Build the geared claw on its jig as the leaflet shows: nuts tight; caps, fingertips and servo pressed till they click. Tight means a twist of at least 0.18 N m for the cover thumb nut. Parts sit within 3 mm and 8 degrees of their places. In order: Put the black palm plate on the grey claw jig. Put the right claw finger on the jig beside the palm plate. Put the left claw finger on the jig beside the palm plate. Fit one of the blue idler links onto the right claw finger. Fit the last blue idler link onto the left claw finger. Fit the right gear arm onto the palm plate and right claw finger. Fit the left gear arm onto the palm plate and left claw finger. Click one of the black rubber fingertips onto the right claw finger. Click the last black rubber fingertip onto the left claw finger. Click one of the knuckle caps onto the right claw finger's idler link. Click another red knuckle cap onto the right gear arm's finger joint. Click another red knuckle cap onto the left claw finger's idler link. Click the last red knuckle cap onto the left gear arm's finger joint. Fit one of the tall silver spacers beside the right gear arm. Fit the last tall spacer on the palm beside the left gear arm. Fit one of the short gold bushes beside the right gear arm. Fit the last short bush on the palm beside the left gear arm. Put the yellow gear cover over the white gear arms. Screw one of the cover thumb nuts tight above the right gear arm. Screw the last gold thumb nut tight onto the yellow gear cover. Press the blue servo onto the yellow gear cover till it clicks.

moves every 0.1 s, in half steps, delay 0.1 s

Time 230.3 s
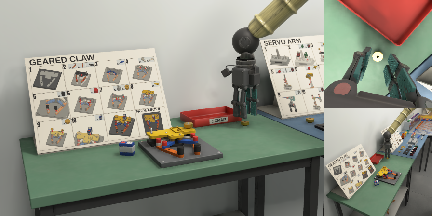C514 R568596611501600500576499565041e654460579

R499498498
hold
R499498498
R499498498
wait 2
R499498498
hold
R499506498
R500518500e499512506
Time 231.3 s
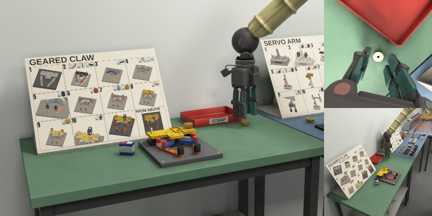C514 R568596610501600500576499565041e654460579

R500526500e496516508
R500528500e493516507
R499522498
R499514498
R501506497
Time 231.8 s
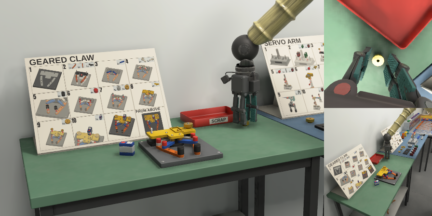C514 R568602610501600500576499565041e652464581

hold
hold
R500500500500500500460
hold
hold
